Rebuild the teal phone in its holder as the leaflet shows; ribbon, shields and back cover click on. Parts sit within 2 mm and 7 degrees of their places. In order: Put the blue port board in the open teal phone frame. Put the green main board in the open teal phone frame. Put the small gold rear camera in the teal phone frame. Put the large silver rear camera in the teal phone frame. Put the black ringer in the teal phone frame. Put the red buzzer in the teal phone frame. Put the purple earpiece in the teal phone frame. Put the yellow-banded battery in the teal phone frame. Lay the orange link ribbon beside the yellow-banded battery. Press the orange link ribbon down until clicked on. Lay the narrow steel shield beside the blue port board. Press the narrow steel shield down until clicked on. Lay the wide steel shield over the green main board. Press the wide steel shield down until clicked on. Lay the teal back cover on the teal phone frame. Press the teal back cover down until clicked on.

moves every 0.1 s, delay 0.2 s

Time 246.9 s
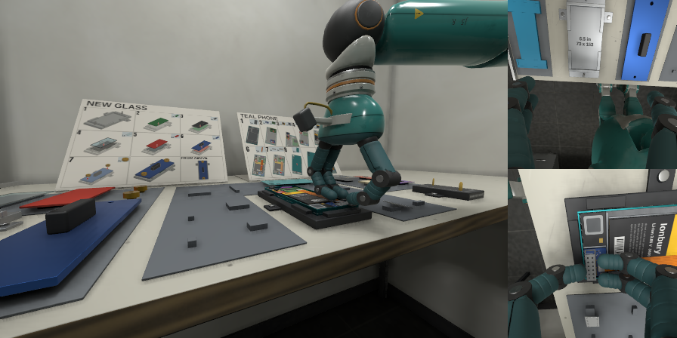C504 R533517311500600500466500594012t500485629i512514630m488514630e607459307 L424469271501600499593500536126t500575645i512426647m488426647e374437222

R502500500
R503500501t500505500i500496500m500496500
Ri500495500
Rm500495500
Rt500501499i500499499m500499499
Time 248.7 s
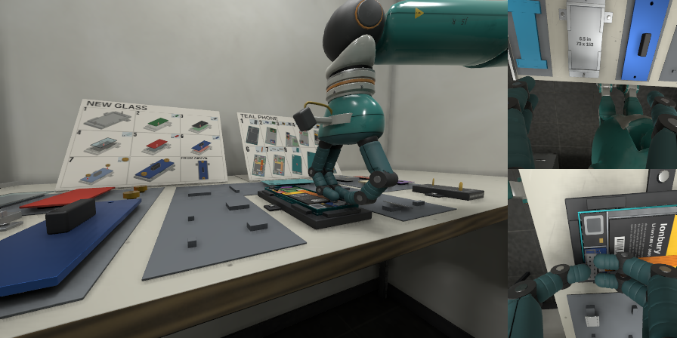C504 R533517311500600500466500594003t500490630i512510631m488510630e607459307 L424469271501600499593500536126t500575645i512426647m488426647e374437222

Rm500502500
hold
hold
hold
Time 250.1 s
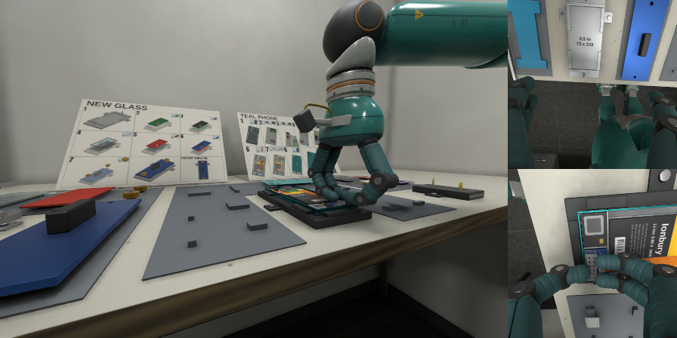C504 R533517311500600500466500594004t500490628i512511630m488511630e607459307 L424469271501600499593500536126t500575645i512426647m488426647e374437222

R500497500
R500493500i500498499m500498499
R499490500500499500500t500498502i500500501m500500501
R497491499500498500500t500498502
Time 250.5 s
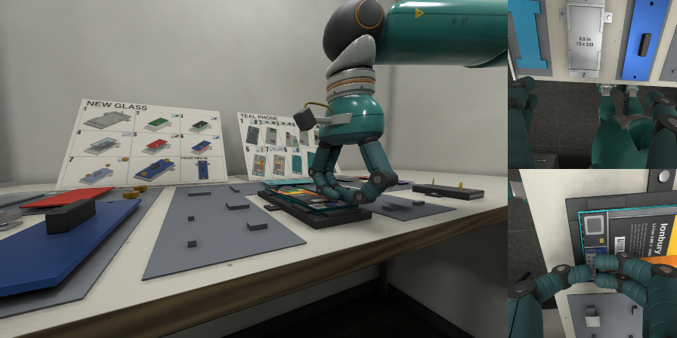C504 R533516311500600500466500594001t500491628i512509630m488509630e607459307 L424469271501600499593500536126t500575645i512426647m488426647e374437222

R498494499500498500500
R499498500
hold
hold
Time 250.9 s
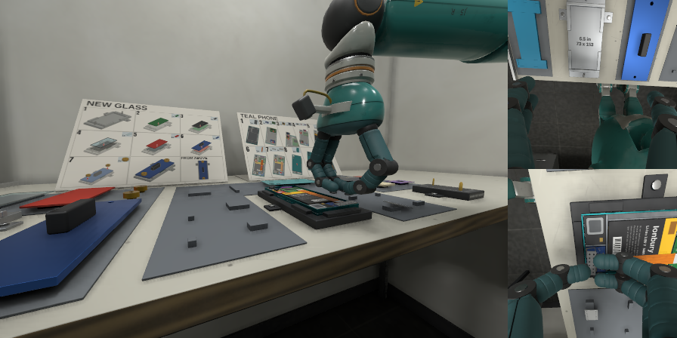C504 R532513311500600500464500593003t500490630i512509631m488509631e607458308 L424469271501600499593500536126t500575645i512426647m488426647e374437222

R500501501499508499500t500492500i500508500m500508500
R500501502498518499500t500486501i500514500m500514500
R500501502497527499500
R500500502497533500500t500492500m500508500e501495498
R500501502496537500500t500497499
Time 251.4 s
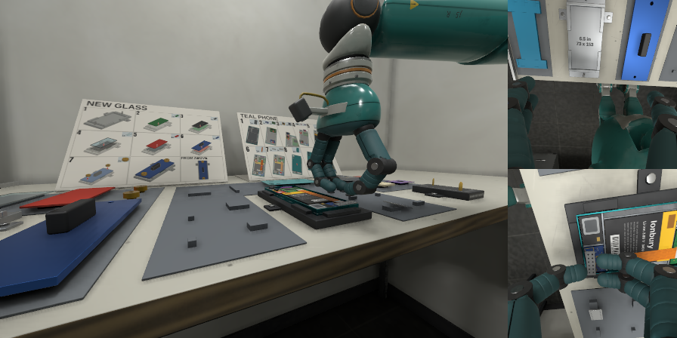C504 R532513311501600499476501597014t500483630i512515631m488515631e606458308 L424469271501600499593500536126t500575645i512426647m488426647e374437222

R500501502496539501500
R501502501496539501500
R501500502497539502500
R501501502497538502500
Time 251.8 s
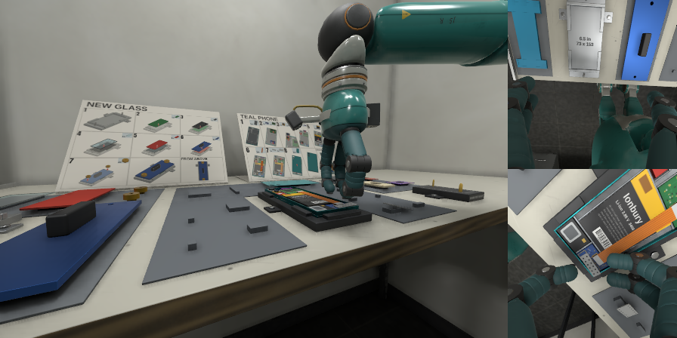C504 R532515312498600493528507596030t500476629i512523631m488523631e607458307 L424470271501600499593500536126t500575645i512426647m488426647e374437222

R501501501497536503500
R500502500498529503500
R500502500498522502500
R500501500499512501500
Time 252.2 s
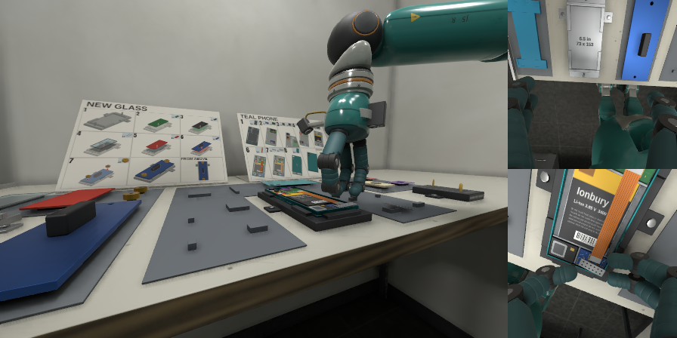C504 R532515312490599491574513566030t500475629i512523631m488523631e611456303 L424469271501600499593500536126t500575645i512426647m488426647e374437222

R500500500500504500500
R500500500
R500500500500500500500
hold
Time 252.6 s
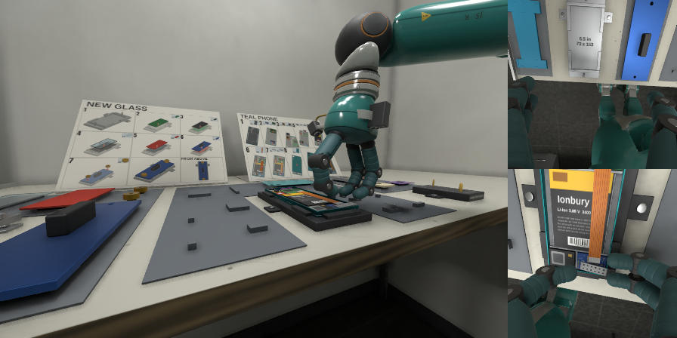C504 R532515312487599492586515549030t500475629i512523631m488523631e613456301 L424469271501600499593500536126t500575645i512426647m488426647e374437222

R500502500
R500504500
R500505500
R500504500
hold
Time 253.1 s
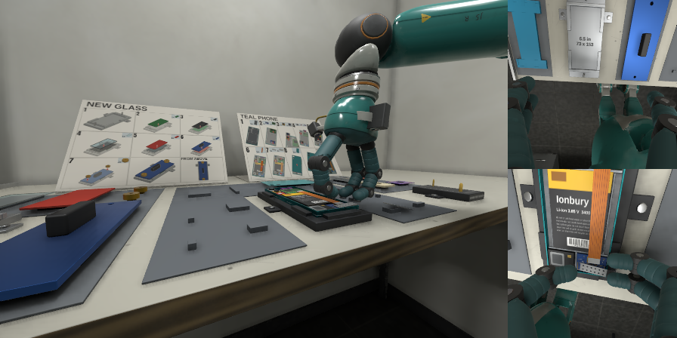C504 R532516312487599492586515548030t500475629i512523631m488523631e613456301 L424469271501600499593500536126t500575645i512426647m488426647e374437222

R500501500
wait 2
R500500500
R500499500
R500499501500501500500
R499499501500502500500
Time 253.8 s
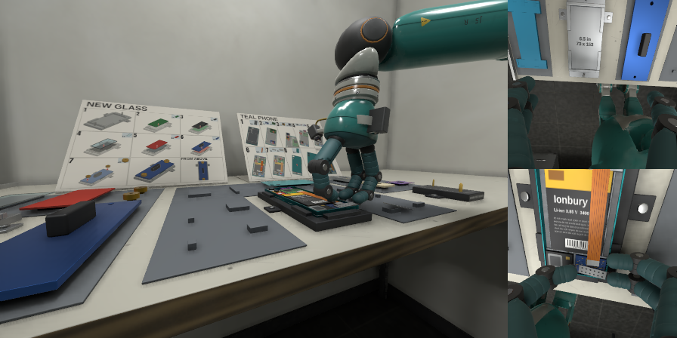C504 R532517312487599492586515549030t500475629i512523630m488523631e613456301 L424469271501600499593500536126t500575645i512426647m488426647e374437222

R499500501500503500500
R499500500500503500500
R499500500500504500500
R498500501500505500500
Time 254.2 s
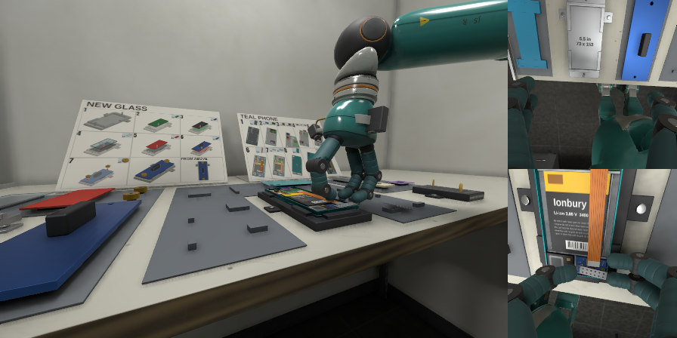C504 R532517313486599493588515546030t500475629i512523631m488523631e613456301 L424469271501600499593500536126t500575645i512426647m488426647e374437222

R498501501500506500500
R498501501500505500500
R499501500500503500500
R499501501500503500500
